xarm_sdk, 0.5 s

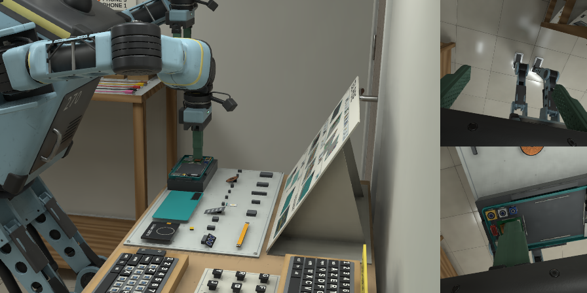R 437 -69 905, 0 0 -100, 0 -100 0, 0. L 329 231 1105, 0 0 -100, 0 -100 0, 110. Base. Camera 756 -1616 1405, -16 94 -29, 98 17 1
right.set_servo_cartesian([436.7, -68.7, 905.1, 179.8, -0.1, -0.2])
right.set_gripper_position(0)
left.set_servo_cartesian([328.9, 231.0, 1104.8, 180.0, 0.0, 0.0])
left.set_gripper_position(850)
base.move(0.0, 0.0, 0.0)

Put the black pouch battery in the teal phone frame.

right.set_servo_cartesian([435.6, -187.0, 908.9, 179.8, -0.1, -0.7])
right.set_gripper_position(457)
left.set_servo_cartesian([328.7, 230.7, 1105.1, 180.0, 0.0, 0.0])
base.move(-0.1, 0.0, 0.0)
